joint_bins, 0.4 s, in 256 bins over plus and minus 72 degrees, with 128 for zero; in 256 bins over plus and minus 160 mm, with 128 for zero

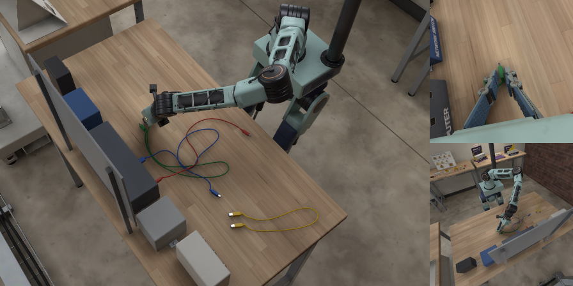R joints -42 77 -68 92 47 50 63, 566 -133 28, -2 -51 -86, -100 4 0, 17. Torso joints 405. Base. Camera 1011 785 1451, -34 -41 -85, -79 61 3

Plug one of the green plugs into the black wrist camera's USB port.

128 128 128 128 128 128 128 1 128 128 128 128
